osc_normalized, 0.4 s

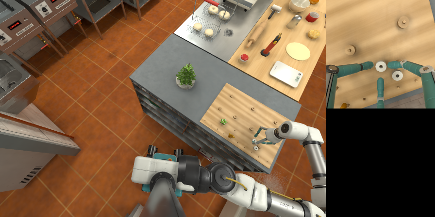R 279 -585 44, 0 0 -100, -99 -14 0, 35, tips 0 -24 200, 21 12 199, -21 12 200. Base. Camera 40 -5 1025, 36 6 -93, 14 -99 -1

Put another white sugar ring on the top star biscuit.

[-0.001, -0.002, -0.114, 0.000, 0.000, 0.000, 0.59, 0.000, 0.000, 0.000, 0.000, 0.000, 0.000, 0.000, 0.000, 0.000, 0.000, 0.000, 0.000]
